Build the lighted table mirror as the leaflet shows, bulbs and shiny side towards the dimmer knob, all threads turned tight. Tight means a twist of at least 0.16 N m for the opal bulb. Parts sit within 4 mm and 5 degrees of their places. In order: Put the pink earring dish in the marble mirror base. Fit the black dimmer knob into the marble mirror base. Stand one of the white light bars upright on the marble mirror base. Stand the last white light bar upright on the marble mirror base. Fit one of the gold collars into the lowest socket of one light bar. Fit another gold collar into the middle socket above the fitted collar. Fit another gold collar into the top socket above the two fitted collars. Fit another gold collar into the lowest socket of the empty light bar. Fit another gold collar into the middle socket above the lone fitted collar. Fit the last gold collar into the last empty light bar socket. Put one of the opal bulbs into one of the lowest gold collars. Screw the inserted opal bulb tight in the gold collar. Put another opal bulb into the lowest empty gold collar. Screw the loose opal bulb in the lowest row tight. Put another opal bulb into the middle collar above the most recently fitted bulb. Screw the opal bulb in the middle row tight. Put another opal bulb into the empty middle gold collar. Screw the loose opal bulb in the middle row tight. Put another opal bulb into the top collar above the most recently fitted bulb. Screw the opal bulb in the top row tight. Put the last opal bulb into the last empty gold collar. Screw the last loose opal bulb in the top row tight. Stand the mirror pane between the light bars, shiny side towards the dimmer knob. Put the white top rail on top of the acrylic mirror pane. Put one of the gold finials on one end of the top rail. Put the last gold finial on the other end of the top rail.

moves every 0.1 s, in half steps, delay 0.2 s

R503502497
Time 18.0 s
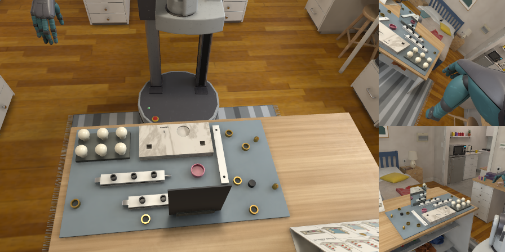C556 R386655456500600500504500400093t515490622i521603619m504605623r487605619l472601598e401616491

hold
Ri501500500r500493502l500498501
Ri502500500m501500500r500464501l501481507
Ri502500500m502500500r501442485l504457503
Rm502500500r503439464l509440482
Rr504462462l509452467
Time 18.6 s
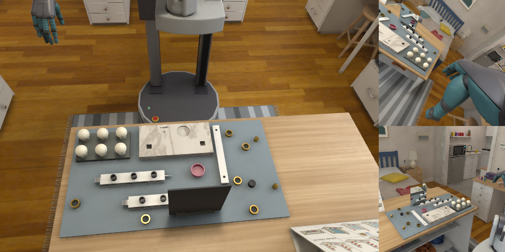C556 R386655456500600500504500400093t515490622i523603619m504605623r487583623l472590603e401616491

Rr503484472
Rr501497490l502495487
R500504497r500499494l502498494
R510508490t500504500i500497501m500496500
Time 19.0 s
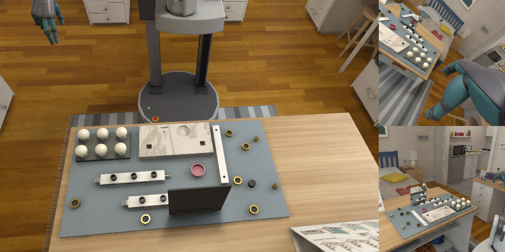C556 R386655456500600500504500400093t515490622i523603619m506605623r491532582l481534575e401616491

R528516477t500505500i500496501m500495500
R550526462500498500500t500505500m500495500
R571534446500496500500t500505500m500495500
R583540436501496499500t500505500m500495500r500500499
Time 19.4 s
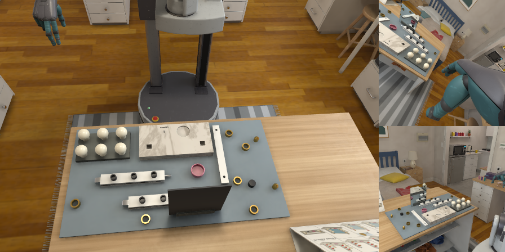C556 R390657453500600500504500400092t515494622i523600620m506601623r491532579l482532571e406619488

R590542431501496499500i500496501
R590544431500496500500i500495502
R590544431500494500500
R593544431500494500500
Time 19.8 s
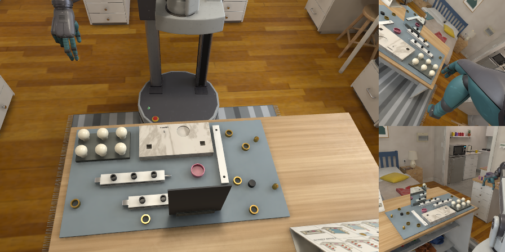C556 R408665440500600501508501400083t515499622i523597621m506596623r491532578l482532571e422626476

R593544431500494497500
R592546430500494497500
R590546431499494499500
R592544430500494500500
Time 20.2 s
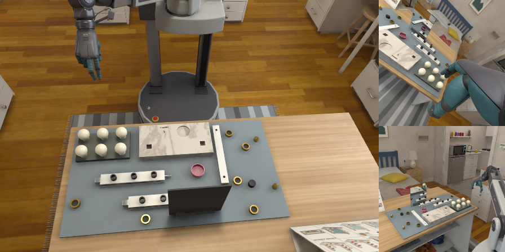C556 R428674425500600502512502401081t515500622i523594622m506596623r491532578l482532571e437634464

R592542430500494500500
R592544430499494499500
R589544430499494499500
R589544430500494500500
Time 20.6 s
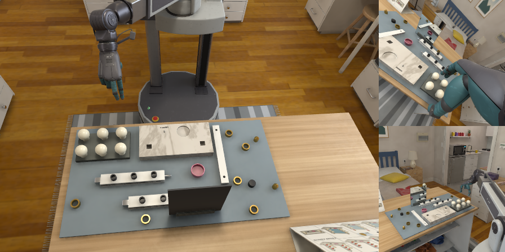C556 R449683411500600502517502401081t515500622i523594622m506596623r491532578l482532571e453641452

R590544431500494500500
R592546430500494497500
R590546431
R590546431499496499500
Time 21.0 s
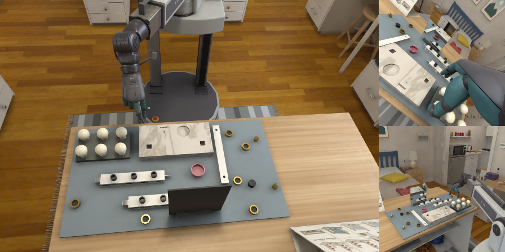C556 R469693396499600503521503402081t515500622i523594622m506596623r491532578l482532571e468649438

R590546431497496497500
R589544430497496497500
R590544428499496499500
R590544428499496499500
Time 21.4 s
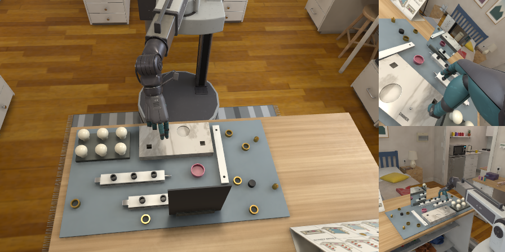C556 R489702381501600503524502403081t515500622i523594622m506596623r491532578l482532571e483657424

R589544427497498500500
R583546430497498500500
R578550439497498500500
R557548455
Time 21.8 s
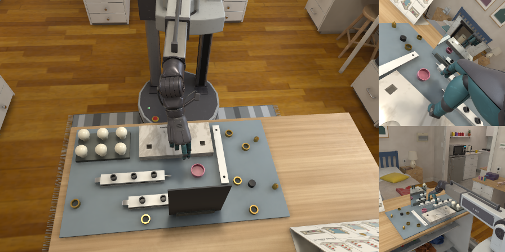C556 R509711366500600502526502404081t515500622i523594622m506596623r491532578l482532571e499665410

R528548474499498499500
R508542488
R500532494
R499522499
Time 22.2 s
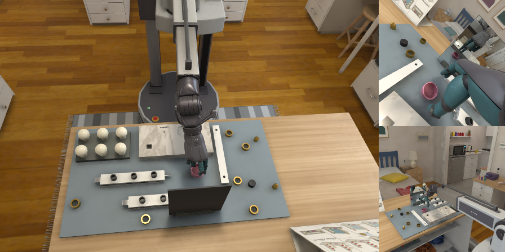C556 R519721358500600501528501404081t515500622i523594622m506596623r491532578l482532571e506674404

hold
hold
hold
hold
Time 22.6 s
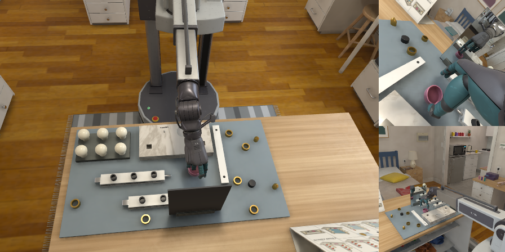C556 R519724358500600501528501404081t515500622i523594622m506596623r491532578l482532571e506676404

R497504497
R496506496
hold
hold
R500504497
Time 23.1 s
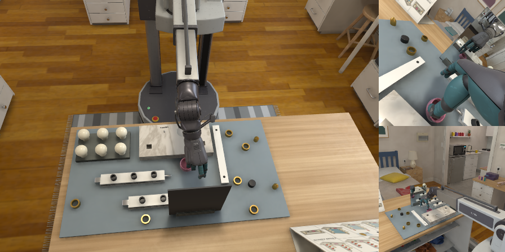C556 R519725358500600501528501404081t515500622i523594622m506596623r491532578l482532571e506676404

hold
R499502499500502500500
R493498499506516500500
R490496499513532498500
R486498503517550497500
R479502508518566498500
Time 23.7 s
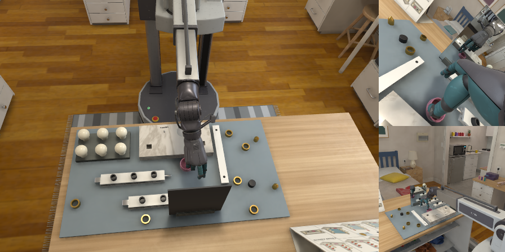C556 R518724358501600503520503402081t515500622i523594622m506596623r491532578l482532571e507675403

R476504511516576501500
R476502511510580507500
R475498512503584508500
R476490513496588507500
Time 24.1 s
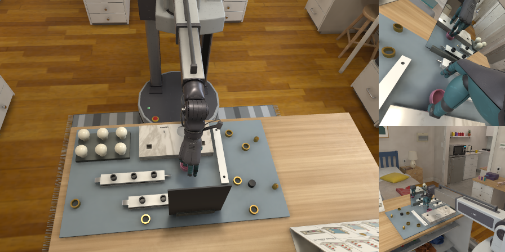C556 R514724361507599513470515406081t515500622i523594622m506596623r491532578l482532571e514673401

R478480512492582512500
R483474509491572516500
R489494506491550516500
R494518503493528510500
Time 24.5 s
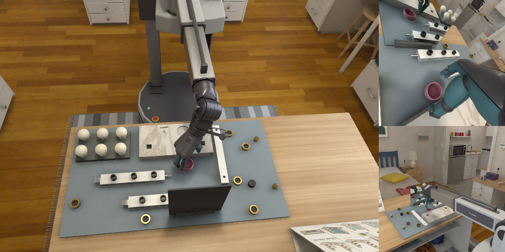C556 R509720363506600505420508440081t515500622i523594622m506596623r491532578l482532571e523670400

R496530499497512506500
R497528497
R499518499
hold
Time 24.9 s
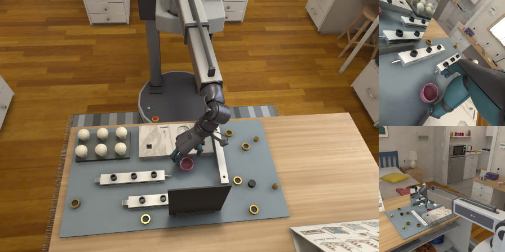C556 R508723364500600500410500457081t515500622i523594622m506596623r491532578l482532571e527675399

R499504499
hold
R500508497t500501500i500498500m500498500
R501526499t500505500i500495501m500495500
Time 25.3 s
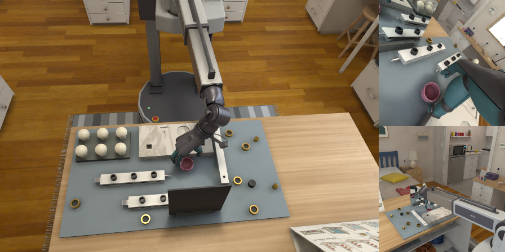C556 R508724364500600500410500457081t515500622i523594622m506596623r491532578l482532571e527676399

R501546499t500508500i500492501m500492500
R500554500501498499500t500510500i500490501m500490500
R500548500t500510500i500493500m500489500
R499530499t500508500i500495500m500495500
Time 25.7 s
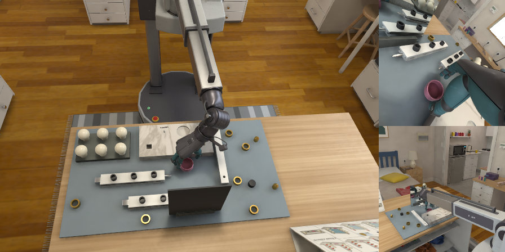C556 R508731364500600500410500456065t515507622i523586623m506588623r491532578l482532571e527682399

Rt500506500i500496500m500495500
Rt500496500i500498500m500498500
Rt500501499i500495500m500495499r500499497l501500498
Rt500509499i500492500m500492499r500499496l502499496
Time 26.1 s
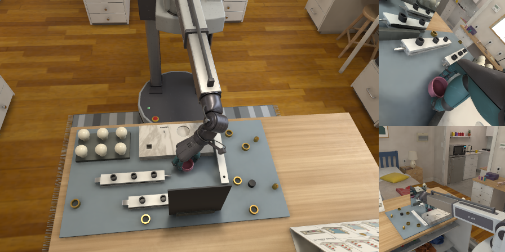C556 R508735364500600500410500456052t515514622i523581623m506580623r491532578l482532571e527685399

Rt501514498i500491499m500491498r500499496
Rt501514498i500491499m500491499r500499496l502499496
Rt501515497i499490499m500491498r500499496l501499496
Rr500499496l501499496
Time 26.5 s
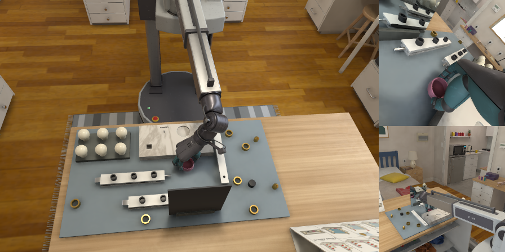C556 R508735364500600500410500456047t515514622i524577623m506576622r491530575l483531566e527685399

Rt501512498i499492500m500493499r500499496l501500496
Rt501509499i499494500m500494499r500499496l501500497
Rt500506499i499495499m500496499r500499496l501500497
Rt500504499i500496499r500499496l500501498
Rt500503500m500497500r500500497l500501501
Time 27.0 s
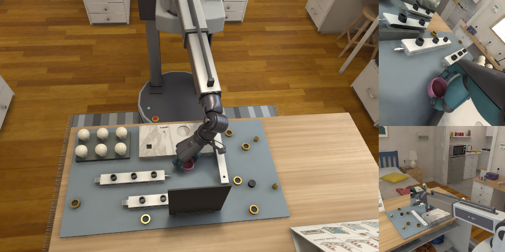C556 R508735364500600500410500456048t516514622i524577623m506576623r492529570l483530560e527685399

R499502499t500502500i500497500m500498500r500501500l500501504
R499484499t500501499r500501502l500500505
R500462500i499498500r500501503l500500505
R499436507497506497500r500501503l500501505
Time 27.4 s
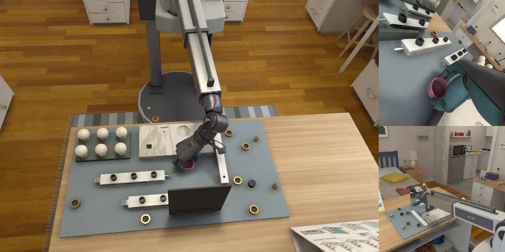C556 R508734364500600500410500456049t515513622i524577623m506577623r492529569l483531561e527684399

R496422521497514494500t500506499i499496500m500497499
R492438555500526492500t500511499i499493500m500494499r500500498l501500500
R487462589503538489500t501516497i499491499m500492498r500499496l501500497
R484480607504544493500t501514497l501500496
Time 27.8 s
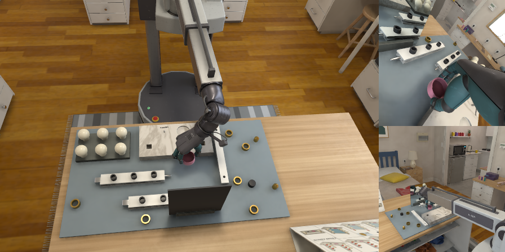C556 R508719368503600498407502463048t516514622i523577623m506577623r492530573l482531565e526670404

R484490607504544498500t500510498i500493499m500494498r500499496l501500496
R486496599506540506500t500506499i500494500m500495499r500499496l501500496
R487500587507534510500t500504499i500495500m500496499r500500496l501500498
R491518553506522508500t499503500i499496500m500497500l500500501
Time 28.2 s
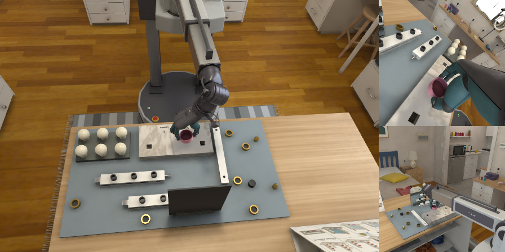C556 R505715391507600498400506494047t516514622i524577623m506576623r492529569l483531560e525666419

R495534520504510504500t499502500r500501501l500500504
R497536503i499497500m501498500r499501503l500500505
R499528499t500502500r499501504l500500505
R499516499t500502499r499500503l500501505
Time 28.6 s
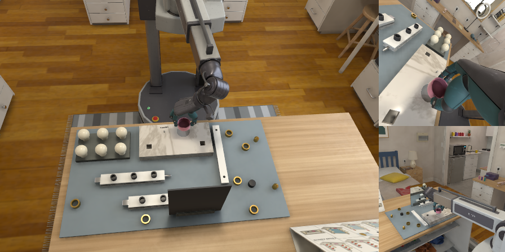C556 R504718401502600500400502507049t515513622i523577623m506576623r492530568l483531560e525671422

R499508499r500500502
Rt501502499r500500502l500501503
Ri500498500l501500503
R497504497t500501500r500500501
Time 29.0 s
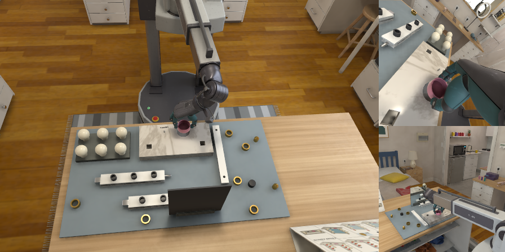C556 R504721401502600500400502507049t515513622i523577623m507576623r491530573l482531565e525672422

R497516497t500502500
R497528497501500501500
R497528497
R499524499m499498499
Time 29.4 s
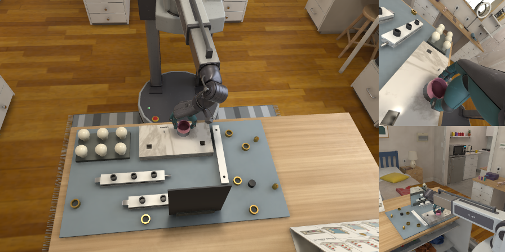C556 R503723401501600501400501507049t516512622i524577623m507576623r492530575l483531567e525675422

R499520499t500501499
R500518497l500501501
R500512497m500499500
R499508499t500504500m500498500
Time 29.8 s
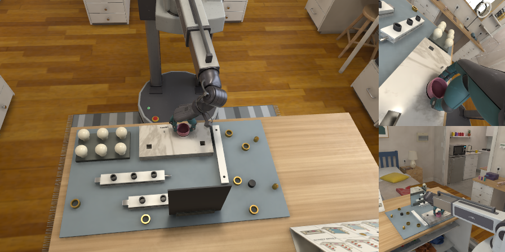C556 R503727401501600501400501507049t516512622i524577623m506576623r492530575l483531567e525678421

Rt500509499i500496499m500497499r500500497l501500499
Rt500511499i500495499m500495499r500499496l501499496
Rt500507499m500496499r500499496
Rt500505499i499496500m500497499r500499496l501500496
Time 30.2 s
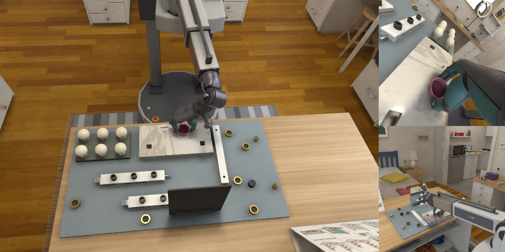C556 R503728401501600501400501507048t516514622i524577623m506576623r492530574l482532566e525679422

Rt500503500i499497500m500498500l501500498
Rt500501500i500499500m500499500r500500501l500500501
Rt500499500i501500500m500500501
Ri500501500m500501500l500500502
Rt500499500i500501500
Rt500499500i500501500m500501500
Rt500497500i500503500m500503500
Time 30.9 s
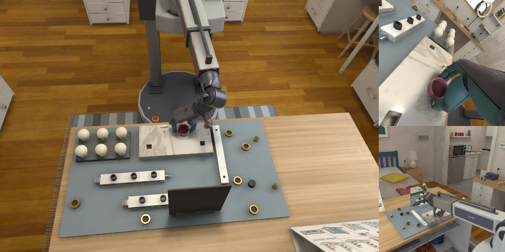C556 R503728401501600501400501507052t516512622i524579623m506578623r492529573l483531564e525679422

Rt500494500i500508500m500508500r500501502l500501502
Ri500509500m500511500r500501503l500500504
Rt499497500m500508500l500501505
R499500499t499500500m500503500r499501503
R499482499
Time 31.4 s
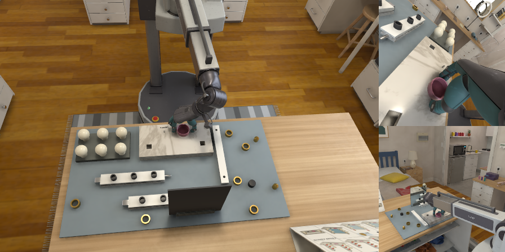C556 R503729401501600501400501507067t516506622i524588623m506588623r492530575l482531567e525679422

R501460496500498500500l500501502
R519452480501484496500l500501502
R541454462501468490500
R568470443501450487500
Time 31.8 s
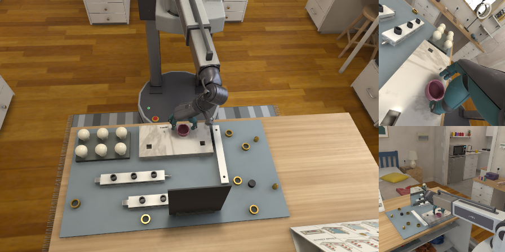C556 R505721399502600501400502502067t515507622i524588623m506588623r491531578l482532569e526672421

R586488430500438486500
R596498423498434487500
R597502421497434489500
R598502420496432493500
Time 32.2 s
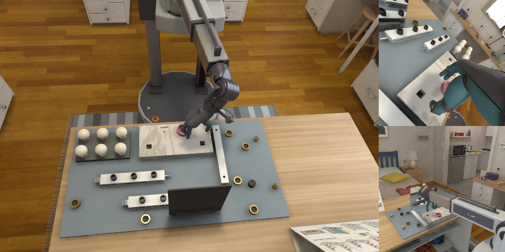C556 R523716386510599505408511461067t515507622i524588623m506588623r491531578l482532570e535666417

R597504418493434496500
R598504420491434497500
R597506421492436500500
R597506418492438503500
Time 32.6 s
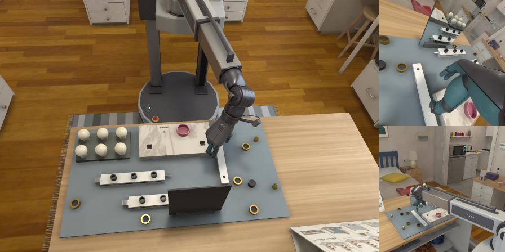C556 R544716369509599507439511422067t515507622i524588623m506588623r491531578l482532570e545667408

R596506420490442504500
R587506426489448506500
R575510436489454506500
R550522456492468503500
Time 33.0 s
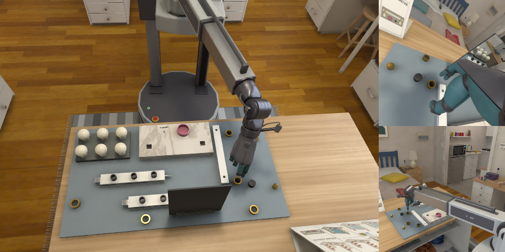C556 R564716352502600504477504403067t515507622i524588623m506588623r491531578l482532570e557669396

R525536477494484500500
R510538490497494500500
R501532496
R499520499
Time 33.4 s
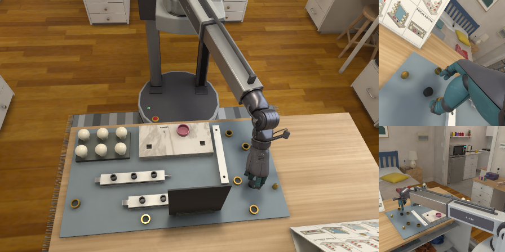C556 R572722346500600500493500400067t515507622i524588623m506588623r491531578l482532570e561674392

hold
hold
R497518497t500503500i499497500m500497500
R500534497t500507500i499494500m500493500
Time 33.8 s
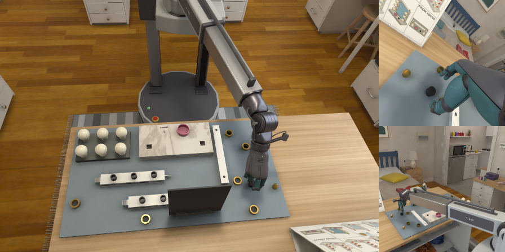C556 R572724346500600500493500400067t515507622i524588623m506588623r491531578l482532570e561676392

R500542497t500510500i500491500m500491500
R499544499t500510500i500490500m500489500
R499540499i500489500m500489500
R499532499t500505500i500489500m500489500
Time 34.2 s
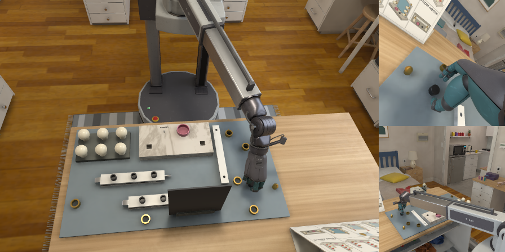C556 R572732346500600500493500400048t515516622i524579623m506578623r491531578l482532570e561683392

R499520499t500505500i500493500m500494500
Rt500505500i500494500m500494500
Rt500507500i500495500
hold
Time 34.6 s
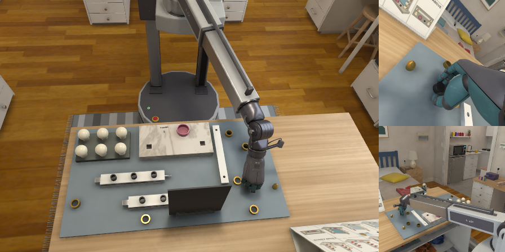C556 R572736345500600500492500400031t515522623i524568623m506568623r491531578l482532570e561687392

Rt500506500
Rt500505498i500496499m500496499
Rt501509497i499493499m500494498r501499496l501499498
Rt501509497m500494498l502499496
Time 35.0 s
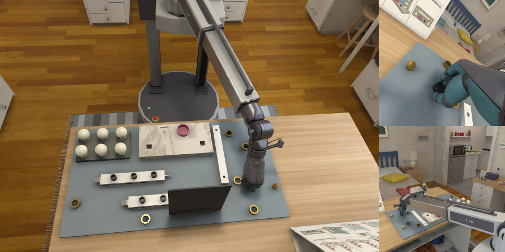C556 R572736345500600500493500400023t515527623i524565623m506565623r491531578l482532570e561687392

Ri499495499r500499496
Ri499494499r500499496l502500496
Rt501507498i500496499m500496499r500499496l501499496
Rt501506498i500497499m500497499r500499496
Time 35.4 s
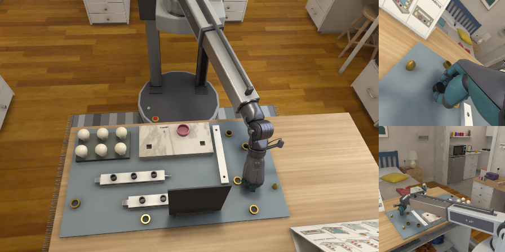C556 R572736345500600500493500400022t515527622i524563623m506564623r492530574l483531565e561687392

Rt501505499i500498500m500498500r500499496l500500498
Rt501504499r500500497l500501501
Rm500499499r500501500l500501503
Rt501503499r500501502l500501504
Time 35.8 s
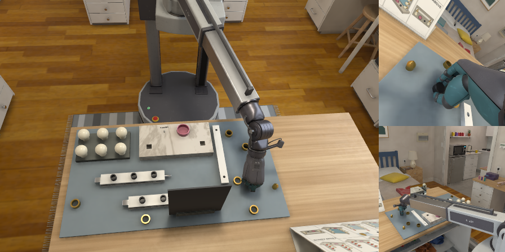C556 R572736345500600500493500400022t515526622i524563623m506564623r492529570l483531562e561687392

R499500499m500499499l500501504
R499480499t501504499m500498500r500500501
R493458502501502499500t501509498i499497499m500497499r500500499l500500501
R465452514503516497500t501512497i499495499m500495499r500499496l501499498
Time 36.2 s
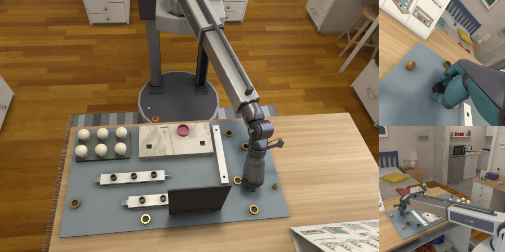C556 R572734345500600500493500400023t515526622i524563623m506564623r492530573l483532565e561685392

R431458526506532497500l501500496
R405476539508544497500t501512497i499494499m500495498r500499496l501500496
R391490548508554497500t501510498r500499496l501500496
R384498553507558498500t501508498i499495499m500496498r500499496l501500497
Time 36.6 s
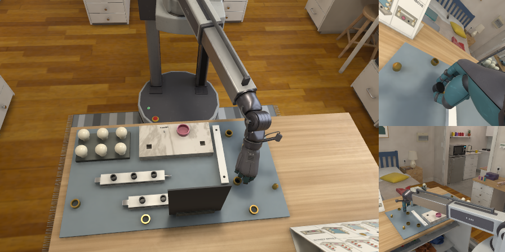C556 R559725351503600503472504404021t515527622i524564623m506564623r492529570l483531562e553676396

R384498553507560501500t501507498i499496499m500497499r500500496
R385496551504562501500t501506499i499498500m500498500r499501498l500500501
R385492551500564503500t501505499m500499500r499501501l500500504
R384490555499564504500t501504499r499501503l500500505
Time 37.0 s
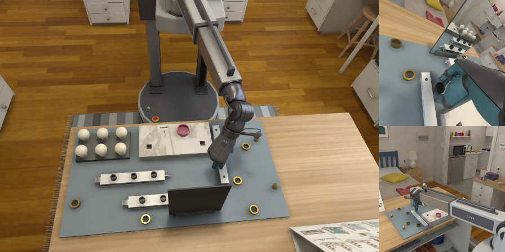C556 R535723363506600504434507426022t515526622i524563623m506563623r492529566l483531559e540673403

R388490559500564506500i500498500r500501504l500500505
R393492566503564506500t501503499r500500503l500500505
R396494572504564504500r500500503
R399490575504564507500i500499500l500501503
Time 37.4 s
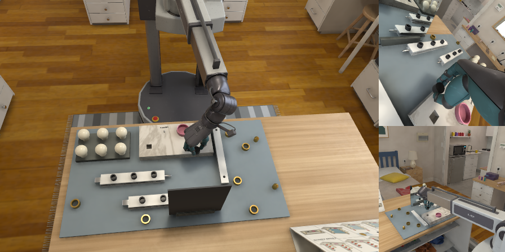C556 R511720376505600501407505464023t515526622i524563623m506564623r492530572l482531564e528671409

R406482573504562510500r500501501l500501503
R417480567502554513500t500504499
R429484557500546514500t500505499i499498499l501500501
R453502538500532511500t500506499r500499498l501500499
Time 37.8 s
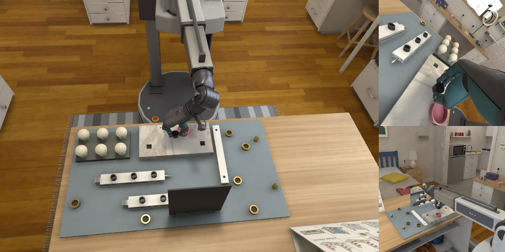C556 R491716392500600500400500508023t516526622i524564623m506564623r492531574l482531567e515669414

R472522521502518507500t500507498i499497499m500498499r500499497
R487530507502508504500t501511497i499494499m500495498r500499496l501500497
R494528500t501514496i499492499m500493497r500499496l501500496
R499518499t501514496r500499496
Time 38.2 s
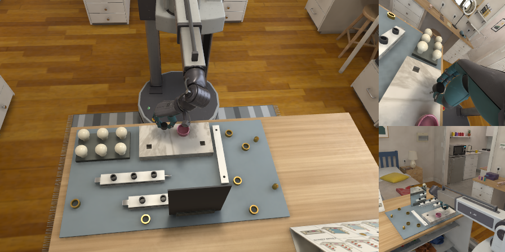C556 R484718398494600501403494524022t515527622i524564623m506564623r492530572l482531565e512672415

Rr500499496l501500496
Rt501511497i499494499m500495498r500499496l501500496
Rt502509498i499496499m500496499r500499496
R500506497t501506499i500497500m500498500r499500497l501500499
